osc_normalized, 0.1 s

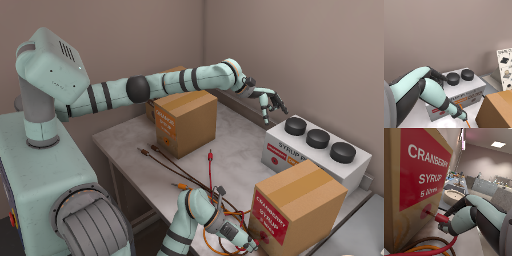R 426 -334 52, 53 -21 -82, -2 -97 23, 6, tips 13 26 104, 14 51 105, 5 38 53. L 670 -156 282, 4 -68 -73, -100 -7 1, 54, tips 13 6 105, 13 -84 105, 5 -37 62. Base. Camera -1 -650 828, 47 65 -60, 81 -59 0

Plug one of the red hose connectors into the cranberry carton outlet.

[0.014, -0.001, 0.000, 0.000, 0.000, 0.000, 1.00, 0.000, 0.000, 0.000, 0.000, 0.000, 0.000, 0.000, 0.000, 0.000, 0.000, 0.000, 0.000, 0.000, 0.000, 0.000, -0.34, 0.000, 0.000, 0.000, 0.000, 0.000, 0.000, 0.000, 0.000, 0.000, 0.000, 0.000, 0.000]
